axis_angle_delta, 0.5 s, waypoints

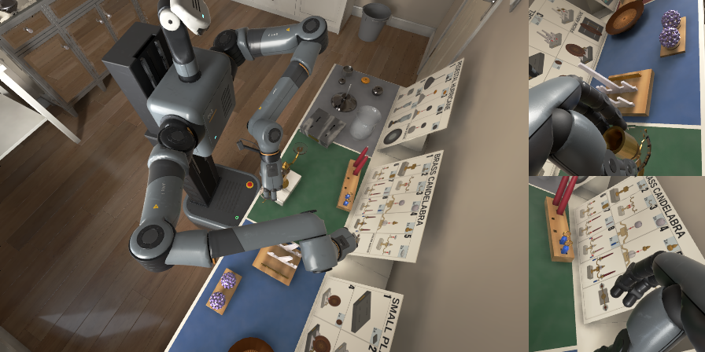R 601 -301 222, 0 -1 -100, 71 71 -1, 60, tips 16 8 124, 27 85 124, 6 85 125, -13 40 66. L 355 -171 189, -3 5 -100, -47 88 6, 31, tips 16 -22 123, 26 -70 125, 6 -69 124, -14 -43 56. Base. Camera 455 -516 996, -14 43 -89, 95 31 0

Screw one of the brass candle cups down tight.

right position: 0.0 0.0 -0.1; thumb: 0.0 0.0 0.0; index: 0.0 0.0 0.0; middle: 0.0 -0.1 0.0; ring: 0.0 0.0 0.0
left position: 0.0 -0.2 0.0; rotation: -0.02 -0.04 1.00 59.1; gripper: 3.2; thumb: 0.0 0.1 0.0; index: 0.0 0.0 0.0; middle: 0.0 0.0 0.0; ring: 0.0 0.1 0.0
base: 0.0 0.0 0.0
